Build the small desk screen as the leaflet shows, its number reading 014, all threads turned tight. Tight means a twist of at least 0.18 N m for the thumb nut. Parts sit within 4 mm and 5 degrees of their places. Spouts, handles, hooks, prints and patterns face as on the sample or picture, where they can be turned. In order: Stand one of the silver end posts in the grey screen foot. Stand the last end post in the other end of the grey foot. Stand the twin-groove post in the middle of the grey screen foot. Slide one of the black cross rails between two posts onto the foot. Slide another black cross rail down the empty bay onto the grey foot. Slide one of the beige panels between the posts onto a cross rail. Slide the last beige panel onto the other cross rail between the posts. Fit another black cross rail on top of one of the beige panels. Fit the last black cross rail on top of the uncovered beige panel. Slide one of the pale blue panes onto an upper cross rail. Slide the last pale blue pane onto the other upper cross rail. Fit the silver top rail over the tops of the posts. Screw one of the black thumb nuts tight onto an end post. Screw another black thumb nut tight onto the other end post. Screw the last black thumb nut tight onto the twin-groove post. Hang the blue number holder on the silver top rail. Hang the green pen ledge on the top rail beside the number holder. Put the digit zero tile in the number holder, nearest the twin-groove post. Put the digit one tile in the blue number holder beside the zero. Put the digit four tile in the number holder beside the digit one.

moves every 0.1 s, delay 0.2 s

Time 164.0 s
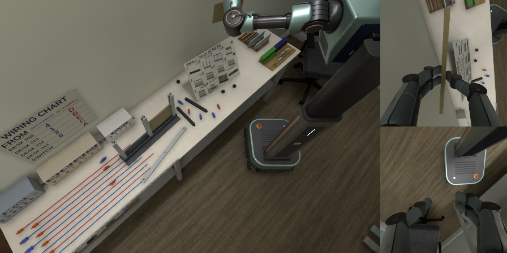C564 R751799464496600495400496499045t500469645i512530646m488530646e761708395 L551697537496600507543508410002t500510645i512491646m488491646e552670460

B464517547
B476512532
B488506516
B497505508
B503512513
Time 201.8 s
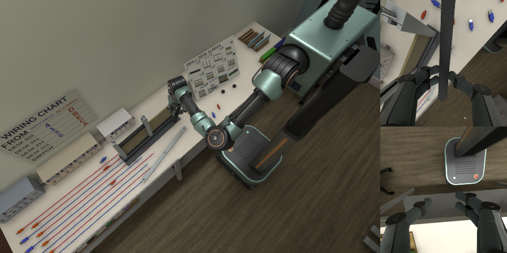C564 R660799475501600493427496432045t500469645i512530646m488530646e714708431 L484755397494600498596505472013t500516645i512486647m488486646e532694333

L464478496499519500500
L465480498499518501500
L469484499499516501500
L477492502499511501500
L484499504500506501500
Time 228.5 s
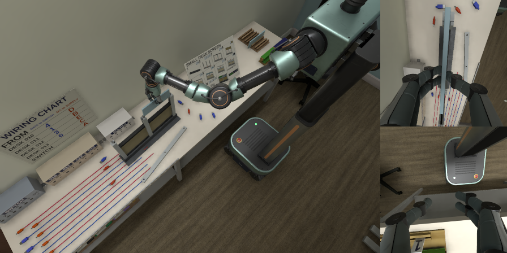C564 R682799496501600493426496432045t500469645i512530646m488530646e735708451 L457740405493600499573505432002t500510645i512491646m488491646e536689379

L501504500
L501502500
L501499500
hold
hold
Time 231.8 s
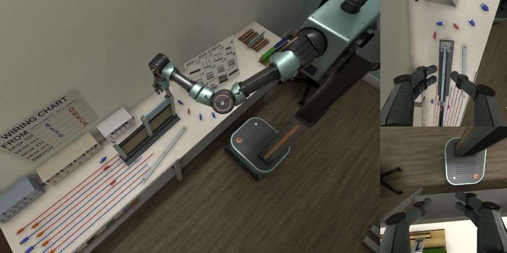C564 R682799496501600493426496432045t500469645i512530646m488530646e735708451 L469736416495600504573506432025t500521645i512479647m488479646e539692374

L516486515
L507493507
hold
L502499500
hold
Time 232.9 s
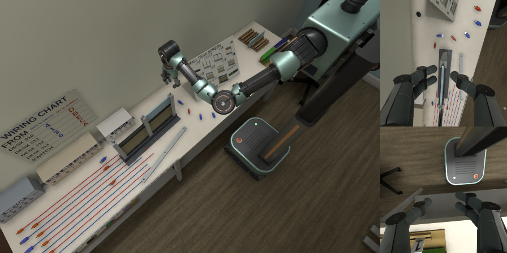C564 R682799496501600494426496432045t500469645i512530646m488530646e736708451 L478729425496600505573506432025t500521645i512479647m488479646e540693374

B492448500
B491441499
B490437499
B490434500
B490437500
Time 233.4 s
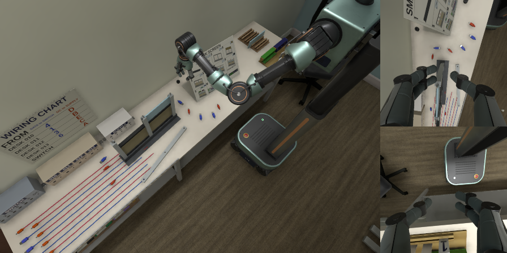C564 R699799508501600493426496432045t500469645i512530646m488530646e755708465 L495729437496600504573506432025t500521645i512479647m488479646e559693388

B491441500
B492449500
B494458500
B495468500
B497481500
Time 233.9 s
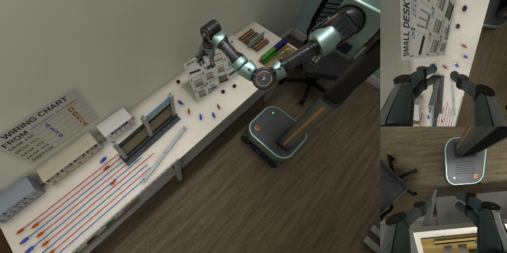C564 R729799528500600493426496432045t500469645i512530646m488530646e781708483 L525728458496600504573506432025t500521645i512479647m488479646e586693406

B499493498
B501498490
B501496476
B501491461
B501488448
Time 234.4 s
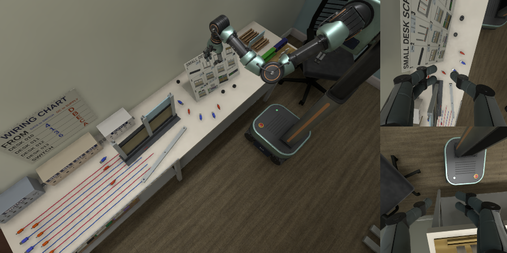C564 R737799534500600493426496433045t500469645i512530646m488530646e789708488 L533728464496600504573506432025t500521645i512479647m488479646e593693413

B501485438
B500484430
B500483426
B500484426
B501484427
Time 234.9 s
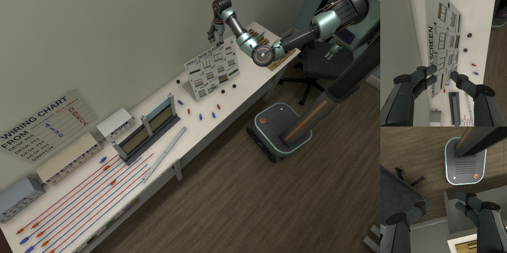C564 R754799532499600493414496449045t500469645i512530646m488530646e797708477 L540729505497600505558506419025t500521645i512479647m488479646e589693442

B501486435
B501487443
B500490455
B500493468
B500497483
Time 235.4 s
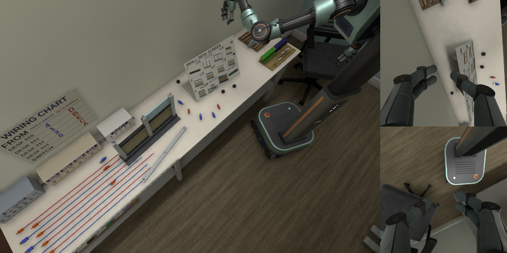C564 R775799525498600494404496472045t500469645i512530646m488530646e803708460 L560729551498600506536506407025t500521645i512479647m488479646e593693478

hold
hold
hold
hold
hold
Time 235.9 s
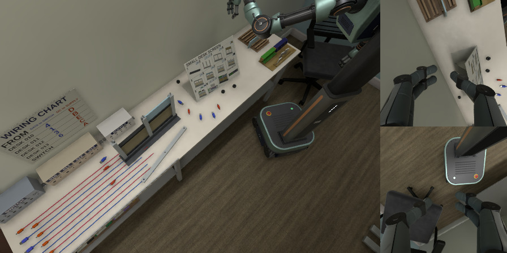C564 R779799522497600494403496478045t500469645i512530646m488530646e803708456 L567729561498600506530506405025t500521645i512479647m488479646e595693487

hold
hold
hold
L501500500
L506504502500499500500
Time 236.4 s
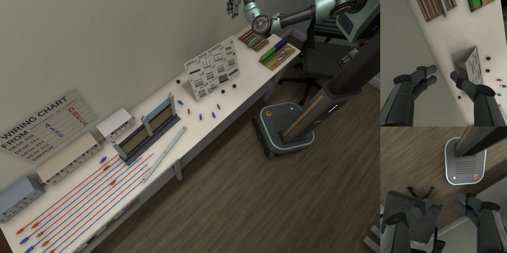C564 R779799522497600494403496478045t500469645i512530646m488530646e803708456 L567729561499600506530506405025t500521645i512479647m488479646e595693487

L514510505500497500500
L524519511500495500500
L533528516500494500500
L538533519500493500500
L540535520500492500500
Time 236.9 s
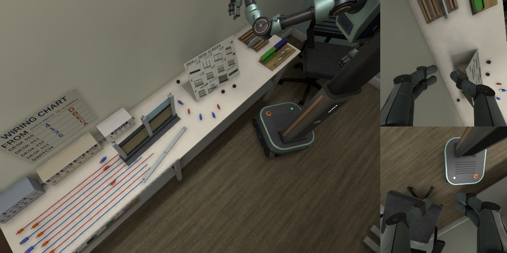C564 R779799522497600494403496478045t500469645i512530646m488530646e803708456 L572734564499600506534506406025t500521645i512479647m488479646e599697489

L541536520500492500500
L541536519500492500500
L540536519500492500500
L540536519500492500500
L540535519500492501500
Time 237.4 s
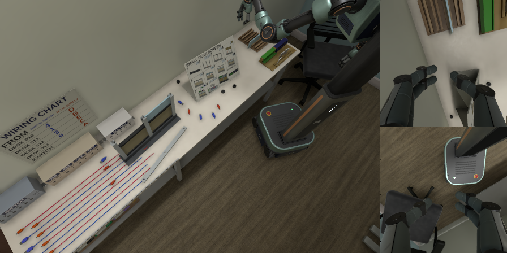C564 R779799522497600494403496478045t500469645i512530646m488530646e803708456 L592753575498600505547505412025t500521645i512479647m488479646e617713498

L541536520500491501500
L539535520500492500500
L539535519500492500500
L539535519500492500500
L538536518500492500500
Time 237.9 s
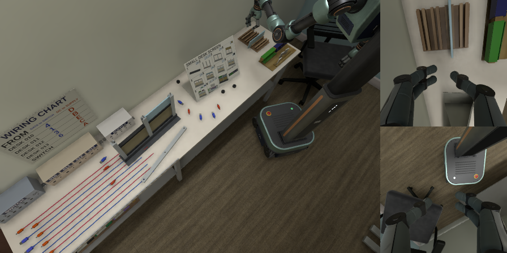C564 R779799522497600494403496478045t500469645i512530646m488530646e803708456 L613772586497600504560505420025t500521645i512479647m488479646e638721508

L532535515501494500500
L522531511501496500500
L512524505
L505516501501499500500
L500508498
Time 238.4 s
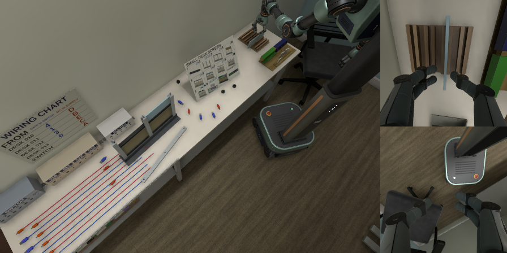C564 R779799522497600494403496478045t500469645i512530646m488530646e803708456 L630791595497600503569505428025t500521645i512479647m488479646e651720517

hold
hold
hold
hold
hold
L499500500
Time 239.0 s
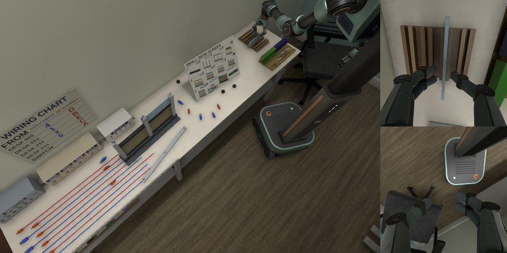C564 R779799522497600494403496478045t500469645i512530646m488530646e803708456 L631796595497600504569505428025t500521645i512479647m488479646e652719518

L498500500
hold
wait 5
L501502499t500498500i500501500
L502505499t500492498i500506499m500505499
L503509499t500498500i500502500m500501500
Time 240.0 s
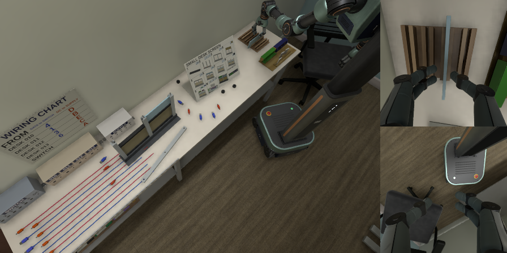C564 R779799522497600494403496478045t500469645i512530646m488530646e803708456 L631796596497600504569505428025t500521645i512479647m488479646e652719518

L502513499499500500500t500492497i500507498m500507498
L501514499t500502501i500500501m500501501
L501512499t500498501i500503501m500502501
L500507499t500499502i500503501m500502501
L500503499t500497501i500505500m500504500
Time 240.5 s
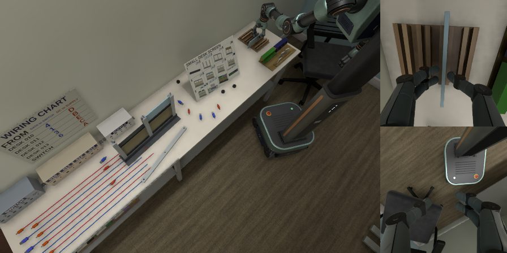C564 R779799522497600494403496478045t500469645i512530646m488530646e803708456 L631802596497600503569504428014t500515644i512485646m488484645e652717521

Lt500495500i500506500m500505500
Lt500495500i500505500m500505500
Lt500495500i500506500m500505500
Lt500500499i500501500m500505500
Lt500498499i500502499m500501500
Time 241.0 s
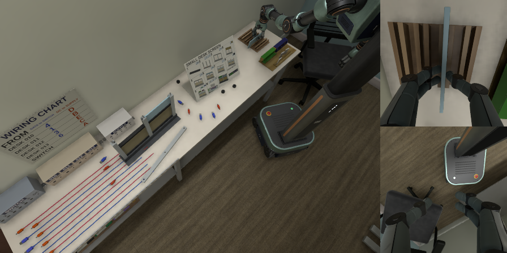C564 R779799522497600494403496478045t500469645i512530646m488530646e803708456 L631804596497600503569504428006t500512646i512489647m488488647e651716522

Lt500491496i500507497m500505498
Lt500483493i500512495m500509496
Lt500479489i500516492m500514493
Lt500481490
L500496499i500517492m500514493
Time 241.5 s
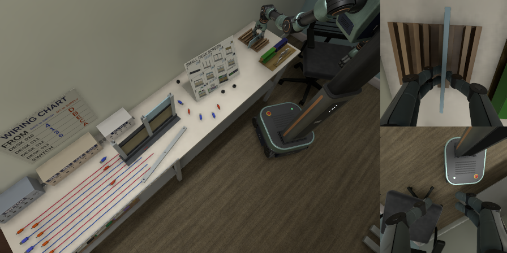C564 R779799522497600494403496478045t500469645i512530646m488530646e803708456 L631804596497600503569504428003t500510645i512490647m488490647e651716522

L500491499
L499480499i500516493
L497471497
L489463493500502501500
L479462487500503501500
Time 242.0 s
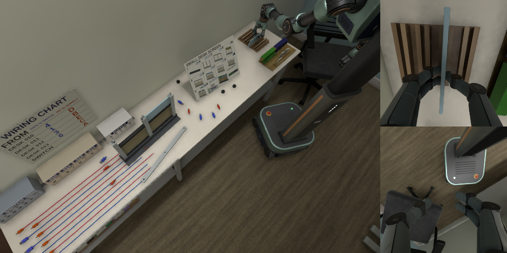C564 R779799522497600494403496478045t500469645i512530646m488530646e803708456 L631800596497600503569504428002t500509645i512491647m488491646e652718520

L469463482500504500500
L461465478500506500500
L459467477499507500500
L458467476499506501500
L458466476500506501500
